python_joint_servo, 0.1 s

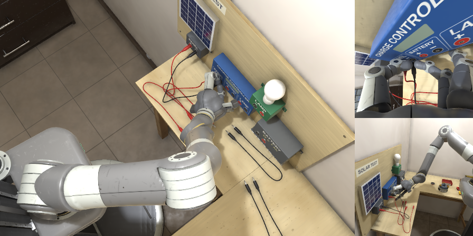R joints 36 57 32 121 -35 -43 143, 667 100 131, 69 54 -48, 0 -67 -74, 3, tips 0 -16 157, 30 94 176, 0 11 162, -30 98 175. Torso joints 844. Base. Camera 272 -275 1388, 15 26 -95, 85 -52 0
arm.servo_j([0.634, 0.994, 0.551, 2.120, -0.615, -0.751, 2.502])
arm.gripper.move(0.003)
arm.move_thumb(0.000, -0.016, 0.157)
arm.move_index(0.030, 0.094, 0.176)
arm.move_middle(0.000, 0.011, 0.162)
arm.move_ring(-0.030, 0.098, 0.175)
torso.move(0.844)
base.move(0.000, 0.000, 0.000)

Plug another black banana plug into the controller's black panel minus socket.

arm.servo_j([0.627, 1.003, 0.553, 2.099, -0.619, -0.739, 2.505])
arm.gripper.move(0.000)
arm.move_thumb(0.000, 0.004, 0.144)
arm.move_middle(0.000, -0.021, 0.136)
arm.move_ring(-0.030, 0.095, 0.176)
